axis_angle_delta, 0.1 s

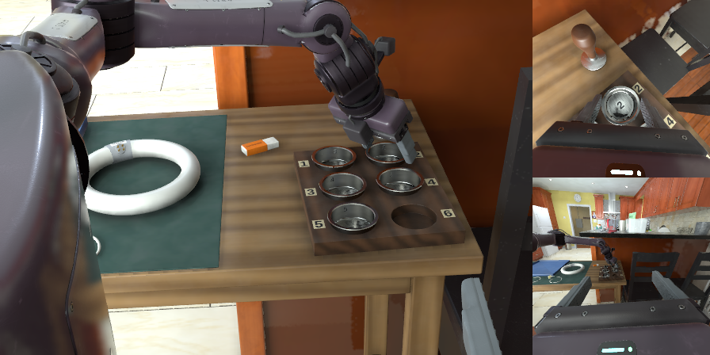R 406 -65 322, 29 95 -7, 95 -28 12, 110. L 550 619 40, 44 32 -84, 58 -81 0, 70. Camera 179 -343 596, 15 85 -51, 98 -21 -5

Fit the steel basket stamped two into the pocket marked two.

right position: 0.0 0.0 0.0; rotation: 0.70 -0.71 -0.05 0.1
left position: 0.0 0.0 0.0; rotation: 0.79 0.61 -0.05 0.1; gripper: 8.2
